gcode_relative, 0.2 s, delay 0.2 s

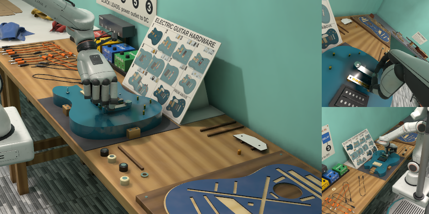R 417 -129 862, 0 -4 -100, 5 -100 4, 5, tips 23 47 154, 25 85 156, 9 62 90, -14 59 81, -31 59 73. Base. Camera -66 -1515 1520, 40 82 -41, 90 -43 2

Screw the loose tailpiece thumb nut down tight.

G91 G1 X0.3 Y0.1 Z-0.1 A0.0 B-0.1 C-8.1 S0.0
